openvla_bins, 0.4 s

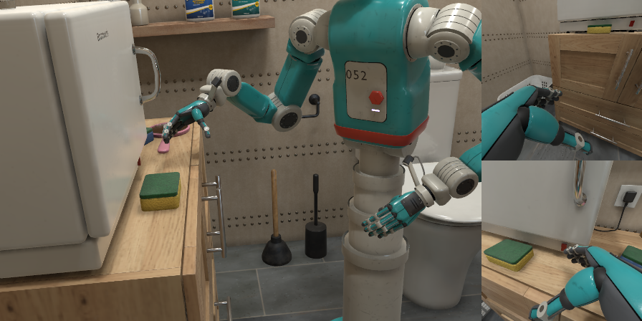R -111 -49 937, 4 88 -47, -100 5 0, 63, tips 10 -12 79, 14 75 79, 2 76 80, -9 75 78, -18 74 64. L 259 110 879, -59 45 67, 61 -30 74, 63, tips 10 8 81, 14 -69 82, 3 -70 83, -8 -70 80, -19 -69 68. Camera 1154, -6 -93 -36

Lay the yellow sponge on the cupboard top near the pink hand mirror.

112 165 103 110 139 129 255 128 127 127 128 128 128 128 128 128 128 128 128 128 128 128 128 128 128 128 128 128 255 128 128 128 128 128 128 128 128 128 128 128 128 128 128 128
